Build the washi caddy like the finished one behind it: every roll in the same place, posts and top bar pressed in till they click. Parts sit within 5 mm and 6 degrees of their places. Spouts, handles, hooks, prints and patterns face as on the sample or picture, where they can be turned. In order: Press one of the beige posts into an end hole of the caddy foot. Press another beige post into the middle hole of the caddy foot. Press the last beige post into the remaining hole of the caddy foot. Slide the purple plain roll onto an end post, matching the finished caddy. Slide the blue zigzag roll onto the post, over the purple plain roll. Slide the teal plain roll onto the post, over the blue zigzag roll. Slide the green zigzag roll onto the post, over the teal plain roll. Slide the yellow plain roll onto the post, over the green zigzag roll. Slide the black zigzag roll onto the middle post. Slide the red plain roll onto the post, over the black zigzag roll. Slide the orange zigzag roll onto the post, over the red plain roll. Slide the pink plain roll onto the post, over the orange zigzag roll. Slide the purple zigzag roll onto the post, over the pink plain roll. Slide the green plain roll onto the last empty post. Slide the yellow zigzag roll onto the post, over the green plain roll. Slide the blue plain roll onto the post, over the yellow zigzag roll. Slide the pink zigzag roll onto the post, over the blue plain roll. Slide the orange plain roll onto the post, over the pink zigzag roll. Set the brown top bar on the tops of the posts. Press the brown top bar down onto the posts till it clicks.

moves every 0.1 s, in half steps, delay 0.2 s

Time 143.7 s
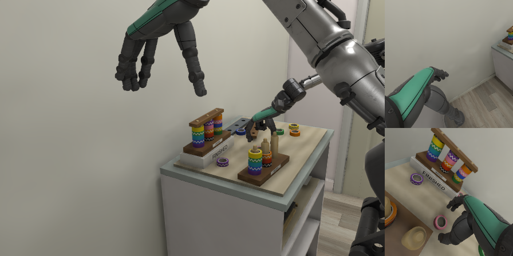C522 R557616521501600499415501552068t515505624i524588625m506588625r490540566l479539560e657544531 L487525373500600501583501444096t515512623i521394624m504394625r487393622l472396602e549532309

R498528500502498500500i500494500m500495500
R498532500t500505500i500495500m500495500
R498530500t500504500i500495500m500495500
R500522498500500502500t500504500i500495500m500495500
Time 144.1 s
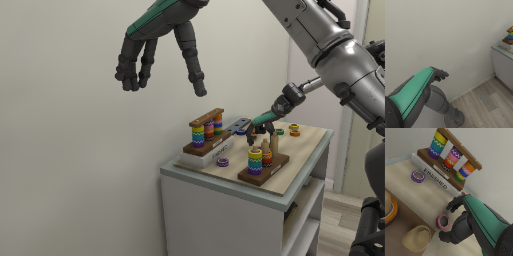C522 R557621521501600500414500551057t515511624i524582625m506583625r490540566l479539560e656546531 L487525373500600501583501444096t515512623i521394624m504394625r487393622l472396602e549532309

R500510500t500504500i500495500m500495500
Rt500504500i500495500m500495500
Rt500504500i500495500m500495500
Rt500504500i500495500m500495500
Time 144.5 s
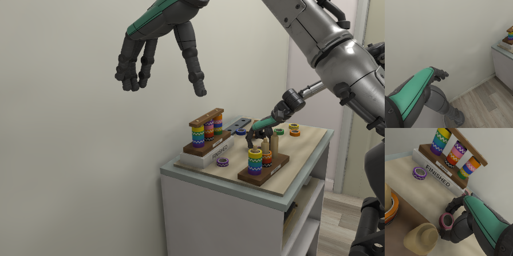C522 R557625521500600500414500551045t515516624i524576625m506577625r490540566l479539560e655548531 L487525373500600501583501444096t515512623i521394624m504394625r487393622l472396602e549532309

Rt500504500i500496500m500495500
Rt500504500i500495500m500495500
Rt500499500i500495500m501500500
Rt500504500i500499500m500498500
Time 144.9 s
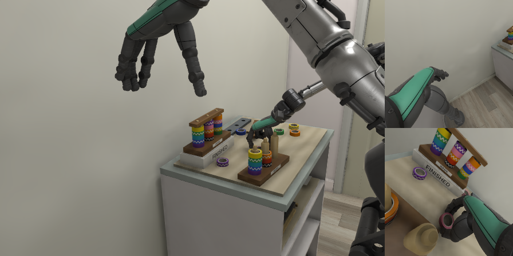C522 R557625521500600500414500551037t515519624i524570625m506572625r490540566l479539560e655548531 L487525373500600501583501444096t515512623i521394624m504394625r487393622l472396602e549532309

R502496500t501512498i499497499m500495498r500501498l500500498
R502480500t502520496i499494498m500492497r500500497l500500497
R500456500m500492497l501500497
R499428494500504500500t501518496i499491498m500490497r500500497l501500497
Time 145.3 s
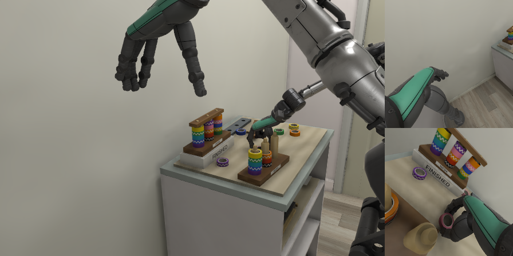C522 R557624521500600500414500551035t515520624i524569625m506571625r490540565l479539559e655548531 L487525373500600501583501444096t515512623i521394624m504394625r487393622l472396602e549532309

R499406485500506500500t501518496r500500497
R496400471500506498500t501520496i498490498l500500498e495466505
R493406452500506498500t501521495m499489497r500500497l500500498
R492426429500506498500l500500498
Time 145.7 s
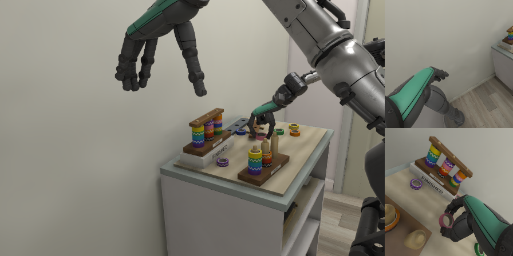C522 R557608519499600500416499554034t515521624i524569625m506570625r491540561l479539555e658544531 L487525373500600501583501444096t515512623i521394624m504394625r487393622l472396602e549532309

R491446411500506500500r499500497l500501498
R489464400500506500500
R489478400498506500500e425498489
R491494421r500501499l500501499e437502488
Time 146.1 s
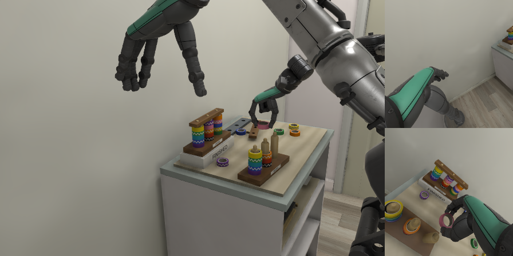C522 R555593503499600501418499558034t515521624i523569625m506570625r490540558l479540553e651539532 L487525373500600501583501444096t515512623i521394624m504394625r487393622l472396602e549532309

R494506448500502500500e455504489
R497508475
Rr500501499l500501499
hold
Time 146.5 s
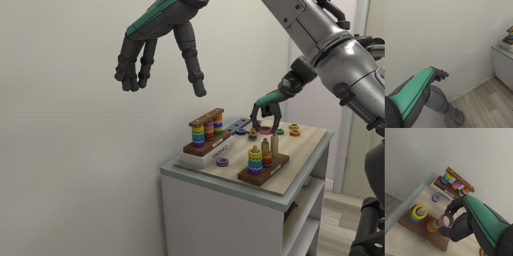C522 R553592488500600501420499560034t515521624i523569625m506570625r490541557l478541552e638540530 L487526373500600501583501444096t515512623i521394624m504394625r487393622l472396602e549532309

hold
R498518498t500521495r500502499
R498538498
R498556498
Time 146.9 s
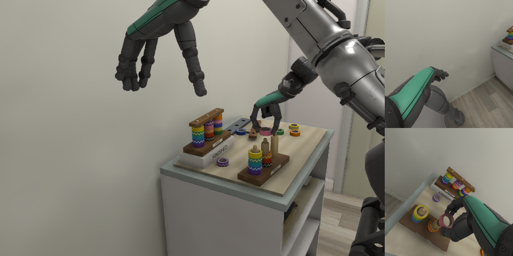C522 R553593488500600500420499560034t515521624i523569625m506570625r490542556l478542551e637540530 L487525373500600501583501444096t515512623i521394624m504394625r487393622l472396602e549532309

R500562500
R500554500500500498500
R500538500
R500520500
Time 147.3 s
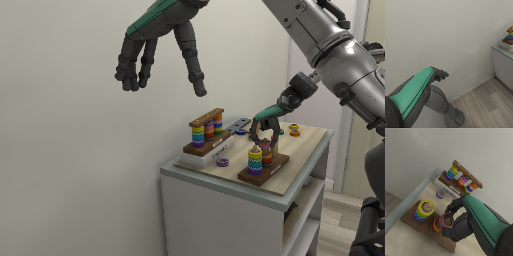C522 R553605487500600500420500560034t514521624i523569625m506570626r490543556l478542551e636545529 L487525373500600501583501444096t515512623i521394624m504394625r487393622l472396602e549532309

hold
R502500500
hold
hold
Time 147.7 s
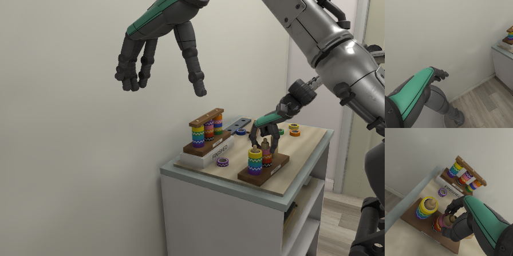C522 R553609487501600500420500560033t514521624i523569625m506570626r490543556l478542551e636547528 L487525373500600501583501444096t515512623i521394624m504394625r487393622l472396602e549532309

hold
Rt501510498i500495499m500494498
Rt500501500i500499500m500499500
R502500498t500499500i500501500m500501500
Rt500499500i500502500m500502500
R500498500t500499500i500503500m500503500
R500494500t500498500i500503500m500503500
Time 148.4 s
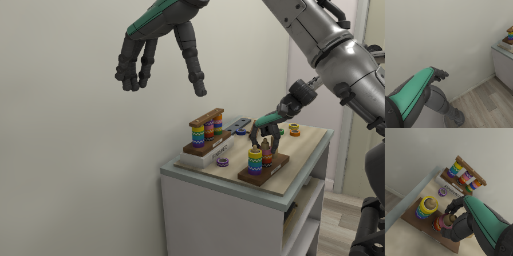C522 R553609487501600500420500560037t514519624i524570626m506572626r490543556l478542551e636548528 L487525373500600501583501444096t515512623i521394624m504394625r487393622l472396602e549532309

R498482502498504502500t500493500i500509500m500508500r500498504l500499503e498486502
R496468501498510502500t501488500i500514500m500512500
R489446504500526500500t501488500i500514500m500513500r500498507l501498506
R476432507500542500500t501493500
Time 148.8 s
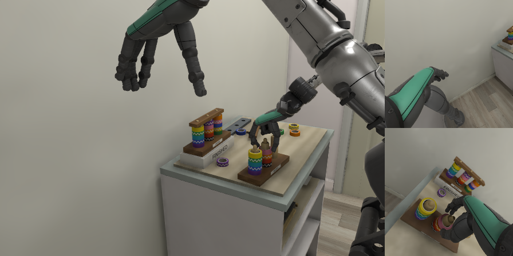C522 R553606487500600500421500562047t514515625i524576626m506578626r490542558l478541552e636546528 L487525373500600501583501444096t515512623i521394624m504394625r487393622l472396602e549532309

R452450517500552500500l500500503
R430478525500560498500r500500502l500500502
R421508529500566498500r500500502l500500502e408508449
R421532529500568500500m501500500e412514440
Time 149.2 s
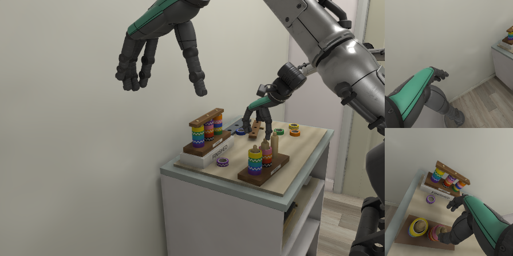C522 R545595490500600500445500584068t515505625i524588626m506588626r490541563l478540557e627544526 L487525373500600501583501444096t515512623i521394624m504394625r487393622l472396602e549532309

R425546528502566502500r500500502
R429552527502564502500
R438560522502560500500
R449564519500552500500
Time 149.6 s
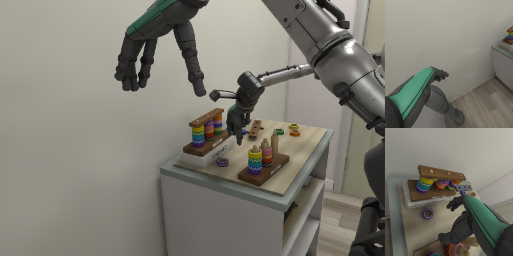C522 R528602497500600500492500600068t515505625i524588626m507589626r490541566l478539559e608547513 L487525373500600501583501444096t515512623i521394624m504394625r487393622l472396602e549532309

R469556512502536502500
R487542506502520502500
R497524504502508502500
hold
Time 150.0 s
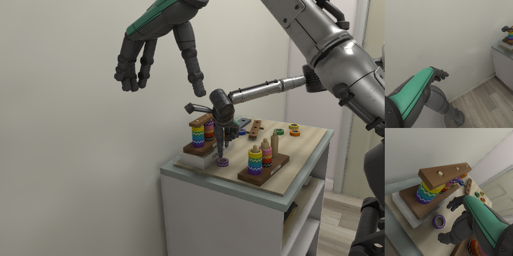C522 R519614500500600500525500597068t515505625i524588626m507589626r490541566l478539559e595553496 L487526373500600501583501444096t515512623i521394624m504394625r487393622l472396602e549532309

hold
hold
R500508500t500502500i500498500m500497500
R500518500t500504500i500496500m500495500
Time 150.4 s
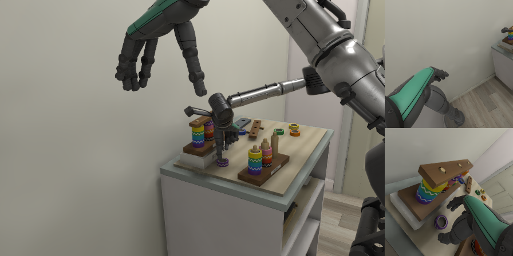C522 R519616501499600500527500596068t515505625i524588626m507589626r490541566l478539559e594554494 L487525373500600501583501444096t515512623i521394624m504394625r487393622l472396602e549532309

R500528498t500504500
R500534498500500498500t500504500i500496500m500495500
R500530500t500504500i500496500m500494500
R500520500t500504500i500496500
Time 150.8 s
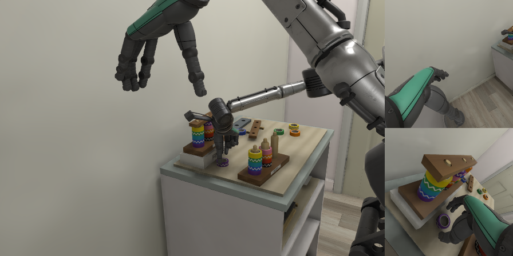C522 R519621500500600500527500596060t515509625i524584626m507584626r490541566l478539559e594556492 L487525373500600501583501444096t515512623i521394624m504394625r487393622l472396602e549532309

R500510500t500504500i500495500m500494500
Rt500504500i500495500m500494500
Rt500504500i500495500m500494500
Rt500504500i500494500m500494500
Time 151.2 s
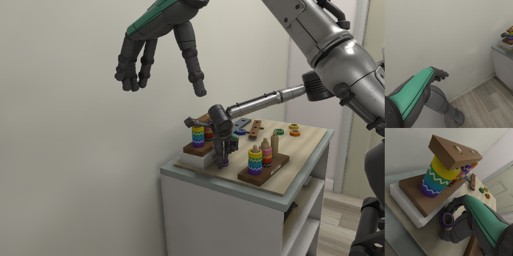C522 R519625501500600500527500596050t515513625i524579626m507577626r490541566l478539559e594558490 L487525373500600501583501444096t515512623i521394624m504394625r487393622l472396602e549532309

Rt500504500i500494500m500494500
Rt500504500i500494500m500494500
Rt499500500i500494500m500498500
Ri500494500m500499499
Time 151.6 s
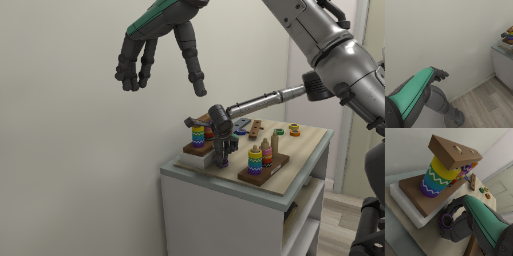C522 R519625501500600500527500596039t516517625i524572626m507570626r490541566l478539559e594558490 L487525373500600501583501444096t515512623i521394624m504394625r487393622l472396602e549532309

R502498500i500494500
R502484500498498500500t500505499i500498499m500496498
R502466498498492500500t501514498i499496498m500493498r500500498l501500499e506480524
R507444497500478500500t502522496i499493497m499490497r500500497l501500497e517470548
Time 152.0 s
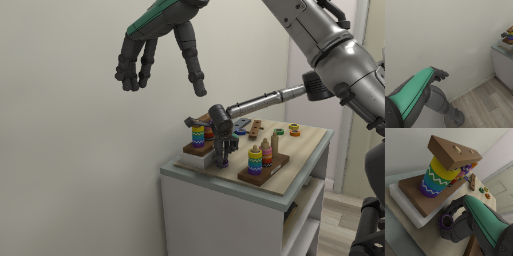C522 R519624501500600500527500596037t515515625i524566626m507569625r490541566l478539559e594558490 L487525373500600501583501444096t515512623i521394624m504394625r487393622l472396602e549532309

R515426497500464500500t502523496i499491498m499490497
R526418493500452500500i499490498m499489497r500500497
R537416489500446500500t502521495m500489496r500500497l500500498
R548424483500440500500l500500498
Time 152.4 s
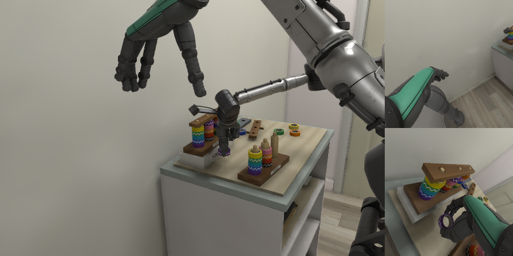C522 R521611500500600500507500600034t515519625i524567625m506568625r490540563l479540556e598552500 L487526373500600501583501444096t515512623i521394624m504394625r487393622l472396602e549532309

R555430480500436500500r500500497l500501498e571462573
R562436478500434498500e577460566
R566440476498432498500i498490497r500500497l500501498e582466559
R568446475498436500500e584472549
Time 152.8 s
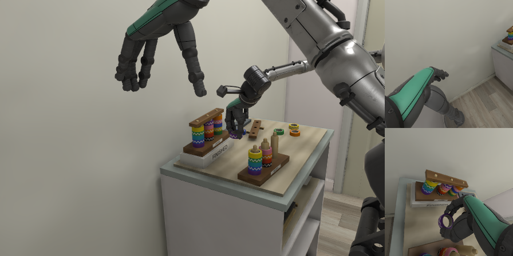C522 R532595496499600501462499593034t516518624i524566626m506568625r491540560l479540554e611545516 L487526373500600501583501444096t515512623i521394624m504394625r487393622l472396602e549532309

R571458473498440500500
R566488476500446498500r499501498l500501498
R557522481500452498500
R533538486498468500500
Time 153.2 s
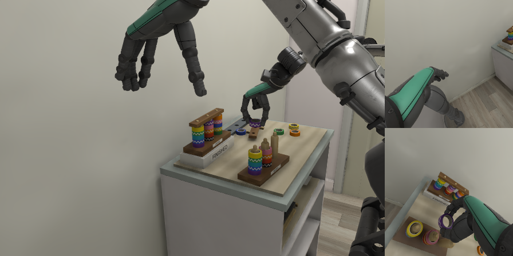C522 R547585490500600500425500566034t516518624i524566625m506568625r491540558l479541552e629539527 L487525373500600501583501444096t515512623i521394624m504394625r487393622l472396602e549532309

R513536494498482500500t501521495r500502499
R502522498
hold
hold
